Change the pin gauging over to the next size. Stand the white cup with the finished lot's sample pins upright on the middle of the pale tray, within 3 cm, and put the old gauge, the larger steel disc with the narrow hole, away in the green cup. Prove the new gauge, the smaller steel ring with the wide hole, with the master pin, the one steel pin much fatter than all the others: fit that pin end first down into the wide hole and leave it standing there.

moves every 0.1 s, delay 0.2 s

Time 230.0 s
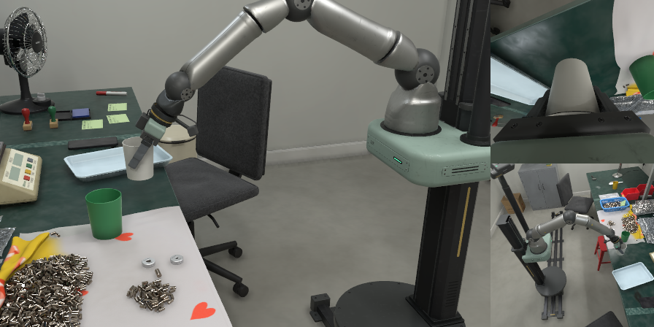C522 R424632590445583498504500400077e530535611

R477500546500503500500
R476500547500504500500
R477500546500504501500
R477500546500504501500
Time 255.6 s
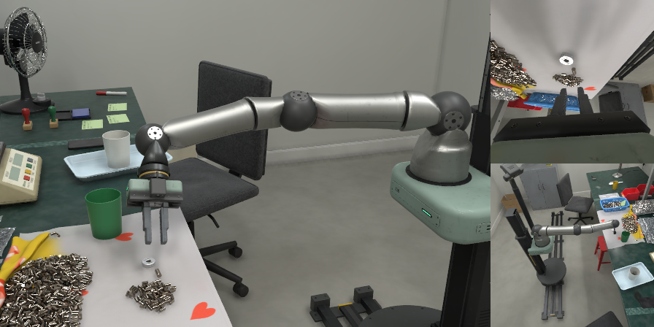C522 R453640496510568427594517529020e529595576

R501522492
R501517494500499500500
R501511496
R500505498
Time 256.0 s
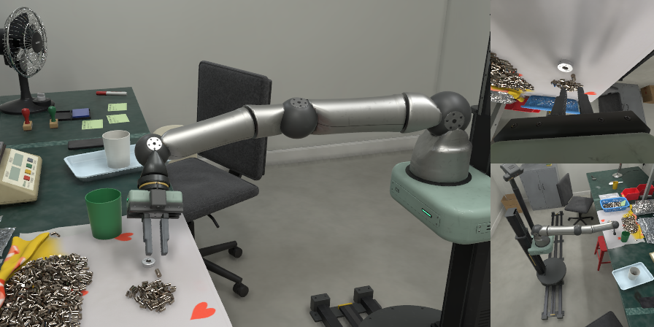C522 R453647493511568427594517530020e529599572

R500502499
hold
hold
hold
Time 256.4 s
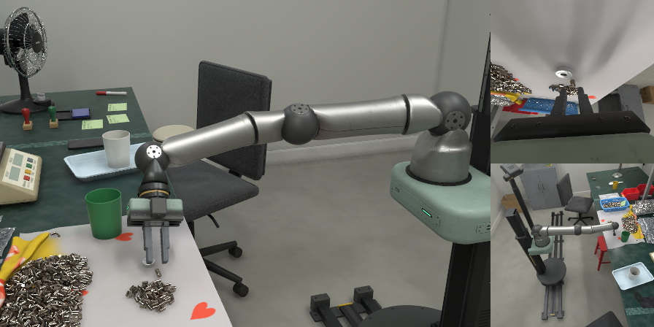C522 R453650492511568427594517531020e530601570

hold
hold
hold
hold
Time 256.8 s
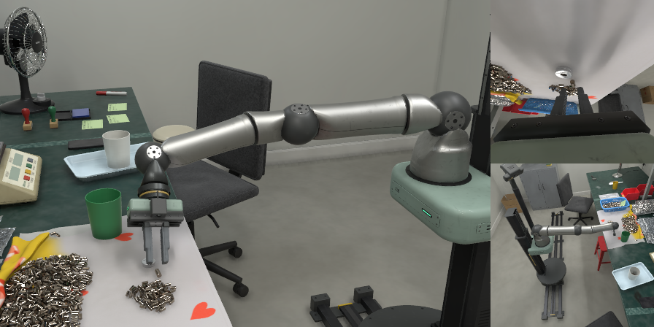C522 R453650492511568427594517530020e530601570

hold
hold
hold
hold
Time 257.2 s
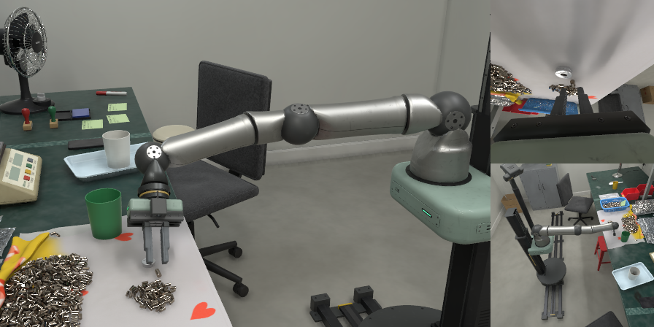C522 R453650492511568427594517530020e530601570

hold
hold
hold
hold
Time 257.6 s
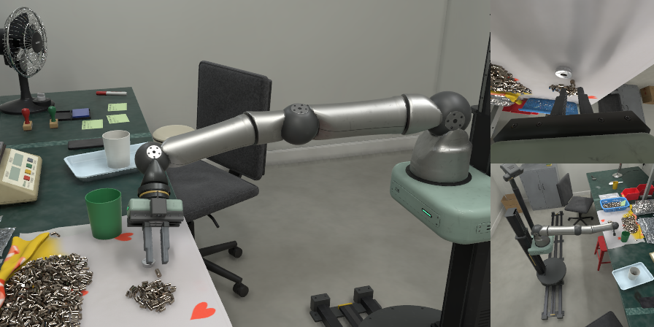C522 R453650492511568427594517530020e530601570

hold
hold
hold
hold
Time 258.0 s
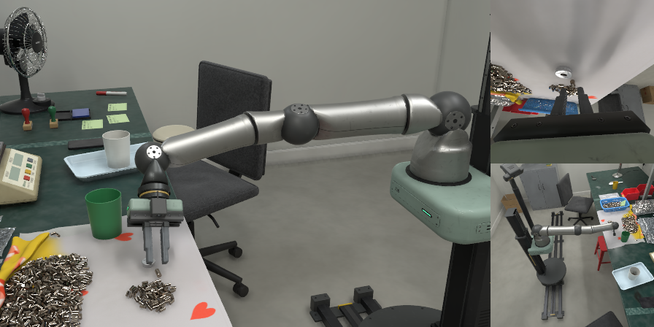C522 R453650492511568427594517530020e530601570

hold
hold
hold
hold
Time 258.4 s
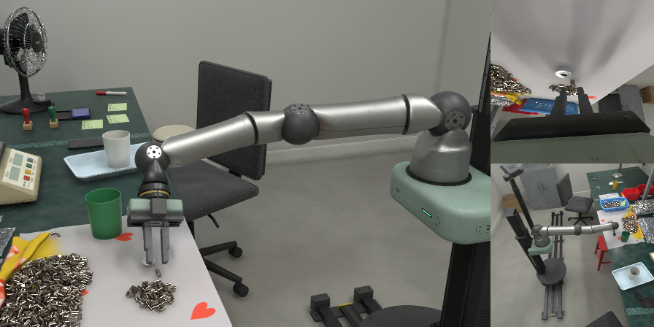C522 R453650492511568427594517530020e530601570

hold
hold
hold
hold
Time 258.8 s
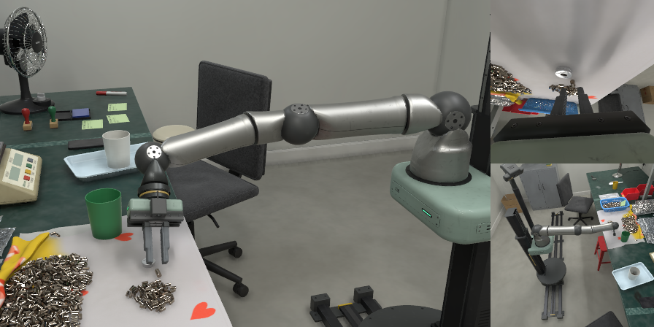C522 R453650492511568427594517530020e530601570

hold
hold
hold
hold
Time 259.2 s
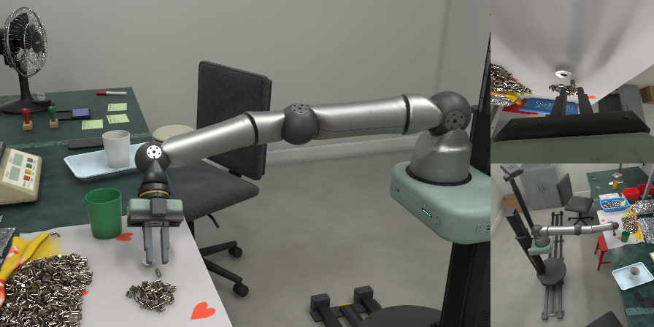C522 R453650492511568427594517530020e530601570

hold
hold
hold
hold
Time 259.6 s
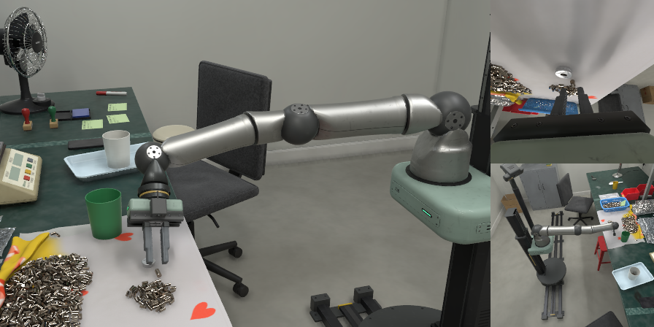C522 R453650492511568427594517530020e530601570

hold
hold
hold
hold
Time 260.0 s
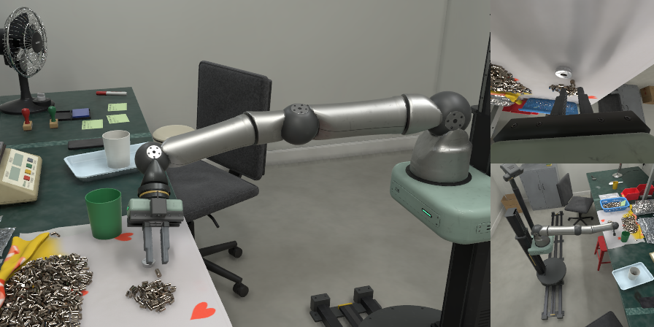C522 R453650492511568427594517530020e530601570

hold
hold
hold
hold
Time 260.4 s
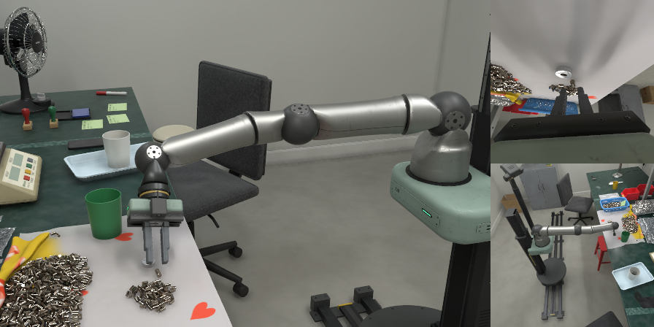C522 R453650492511568427594517530020e530601570

hold
hold
hold
hold
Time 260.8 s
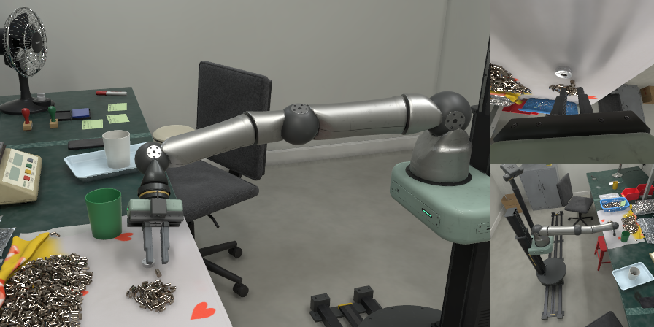C522 R453650492511568427594517530020e530601570

hold
hold
hold
hold
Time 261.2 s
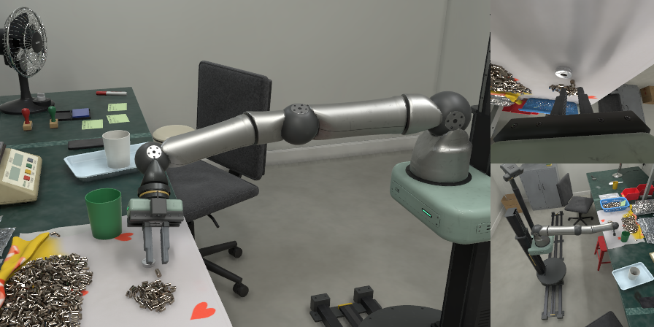C522 R453650492511568427594517530020e530601570

hold
hold
hold
hold
